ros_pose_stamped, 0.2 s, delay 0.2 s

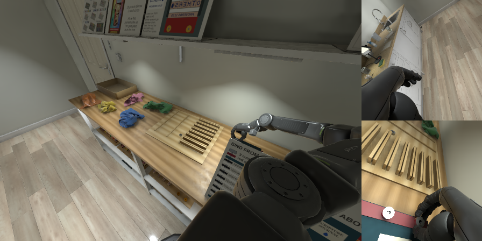R 188 -664 66, -1 0 -100, 99 -10 -1, 14, tips 14 33 124, 23 61 125, 6 62 125, -10 40 63, -21 39 57. L 274 380 344, 0 0 -100, -87 -50 0, 96, tips 15 12 123, 21 -106 124, 4 -106 125, -13 -107 122, -28 -104 102. Base. Head -43 39. Camera 50 -60 622, 57 -53 -62, -68 -73 0
right_pose: {position: {x: 0.1878, y: -0.6639, z: 0.0664}, orientation: {x: -0.742, y: -0.671, z: 0.004, w: 0.002}}
right_gripper: {position: 0.0136}
right_thumb: {thumb_x: 0.0144, thumb_y: 0.0331, thumb_z: 0.1239}
right_index: {index_x: 0.0232, index_y: 0.0610, index_z: 0.1249}
right_middle: {middle_x: 0.0065, middle_y: 0.0623, middle_z: 0.1253}
right_ring: {ring_x: -0.0097, ring_y: 0.0402, ring_z: 0.0633}
right_little: {little_x: -0.0209, little_y: 0.0390, little_z: 0.0573}
left_pose: {position: {x: 0.2742, y: 0.3801, z: 0.3444}, orientation: {x: -0.866, y: 0.499, z: -0.001, w: 0.002}}
left_gripper: {position: 0.0960}
left_thumb: {thumb_x: 0.0151, thumb_y: 0.0120, thumb_z: 0.1231}
left_index: {index_x: 0.0211, index_y: -0.1057, index_z: 0.1242}
left_middle: {middle_x: 0.0040, middle_y: -0.1062, middle_z: 0.1253}
left_ring: {ring_x: -0.0125, ring_y: -0.1069, ring_z: 0.1215}
left_little: {little_x: -0.0281, little_y: -0.1044, little_z: 0.1022}
base: {forward: 0.0000, left: 0.0000, turn_left: 0.000}
head: {pan: -0.753, tilt: 0.673}

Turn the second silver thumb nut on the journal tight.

right_pose: {position: {x: 0.1892, y: -0.6625, z: 0.0665}, orientation: {x: -0.838, y: -0.545, z: 0.002, w: 0.000}}
right_gripper: {position: 0.0001}
right_thumb: {thumb_x: 0.0165, thumb_y: 0.0430, thumb_z: 0.1210}
right_index: {index_x: 0.0227, index_y: 0.0564, index_z: 0.1233}
right_middle: {middle_x: 0.0055, middle_y: 0.0547, middle_z: 0.1223}
right_ring: {ring_x: -0.0097, ring_y: 0.0402, ring_z: 0.0587}
right_little: {little_x: -0.0202, little_y: 0.0400, little_z: 0.0546}
left_pose: {position: {x: 0.2754, y: 0.3803, z: 0.3441}, orientation: {x: -0.866, y: 0.500, z: -0.001, w: 0.001}}
base: {forward: -0.0001, left: 0.0000, turn_left: 0.000}
head: {pan: -0.751, tilt: 0.672}
